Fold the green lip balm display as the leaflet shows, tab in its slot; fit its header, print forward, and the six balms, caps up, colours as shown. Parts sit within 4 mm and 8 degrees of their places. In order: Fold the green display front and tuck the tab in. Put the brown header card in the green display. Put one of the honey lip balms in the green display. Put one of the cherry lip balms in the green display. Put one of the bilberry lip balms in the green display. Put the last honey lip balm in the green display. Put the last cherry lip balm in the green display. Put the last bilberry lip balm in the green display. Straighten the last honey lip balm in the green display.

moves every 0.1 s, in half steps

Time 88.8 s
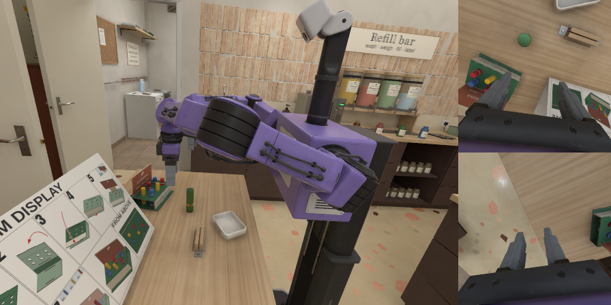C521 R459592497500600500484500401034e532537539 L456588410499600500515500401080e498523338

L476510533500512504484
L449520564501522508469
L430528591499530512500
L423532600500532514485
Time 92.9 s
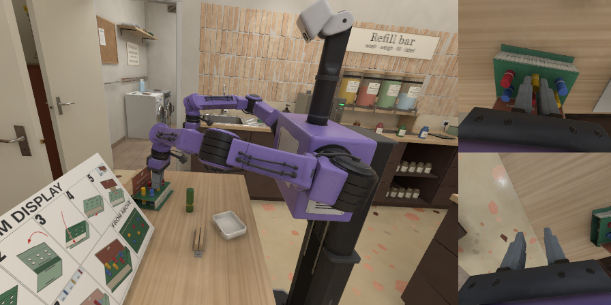C521 R459592497500600500484500401034e532537539 L434614436486599502484500401015e495545372

L500508498500500500500
hold
hold
hold
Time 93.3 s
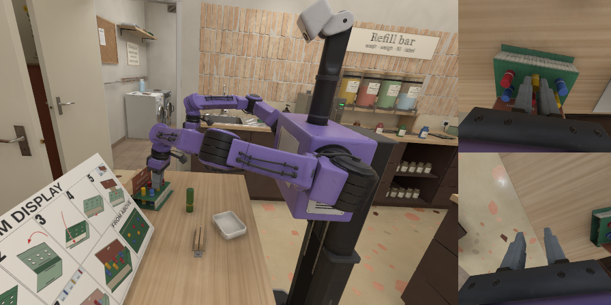C521 R459592497500600500484500401034e532537539 L434614436486599503484500401015e495545371

hold
hold
L500508498498500500511
L500506498
hold
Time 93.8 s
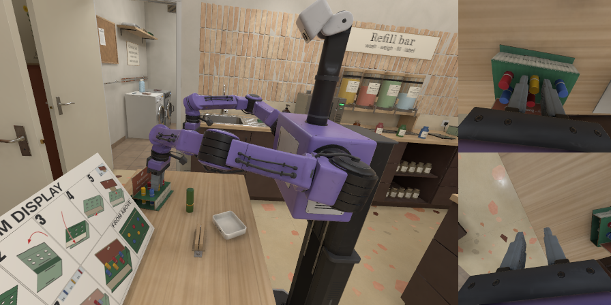C521 R459592497500600500484500401034e532537539 L434615436486599502484500401026e495545371

L500492500
L502470500
L502444500
L504426498
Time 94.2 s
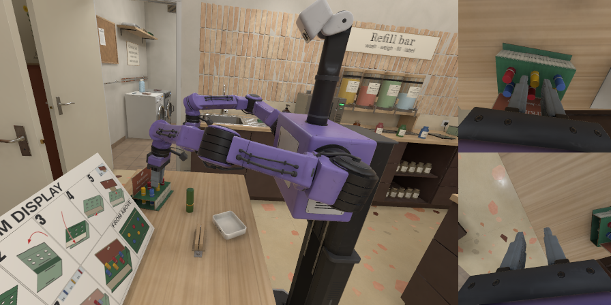C521 R459592497500600500484500401034e532537539 L434609436486599502484500401026e495543371

L509420495
L530420484
L553424472500500500528
L576432459
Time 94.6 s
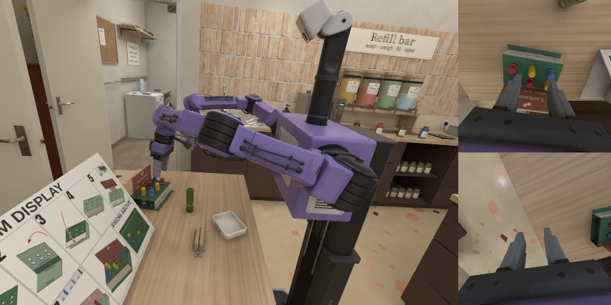C521 R459592497500600500484500401034e532537539 L440596433485599502484500401054e495533365

L589442451500500498534
L585456454
L572470461
L546486477
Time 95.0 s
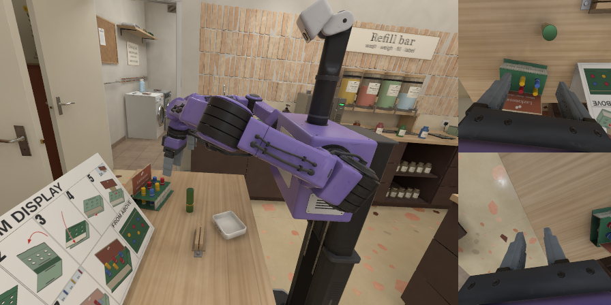C521 R459592497500600500484500401034e532537539 L453588426485599502484500401080e497524351

L523494489
hold
hold
hold
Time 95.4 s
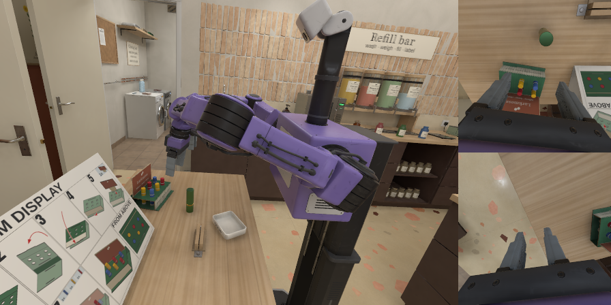C521 R459592497500600500484500401034e532537539 L455588425486599502484500401080e497523348

hold
hold
hold
hold
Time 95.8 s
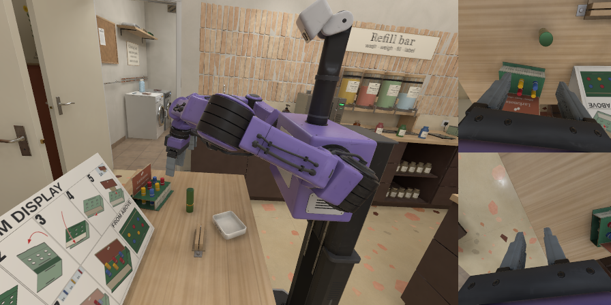C521 R459592497500600500484500401034e532537539 L455588425486599502484500401080e497523349

hold
hold
hold
hold
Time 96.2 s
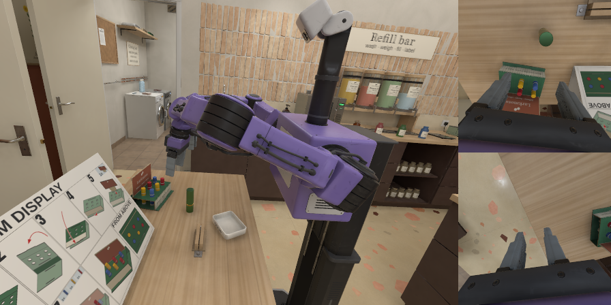C521 R459592497500600500484500401034e532537539 L455588425486599502484500401080e497523349

done
